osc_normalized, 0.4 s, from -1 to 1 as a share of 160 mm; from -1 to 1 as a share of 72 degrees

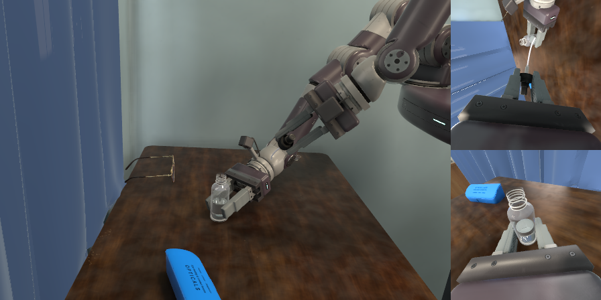R 613 111 30, 67 66 -34, 71 -71 0, 38. L 493 182 209, 71 -15 -69, -60 39 -70, 25. Camera 636 869 432, -4 -94 -34, -100 2 5

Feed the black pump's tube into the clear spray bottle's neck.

[0.000, 0.000, 0.000, 0.000, 0.000, 0.000, 0.28, 0.259, -0.201, 0.082, 0.288, -0.095, -0.324, 0.55]
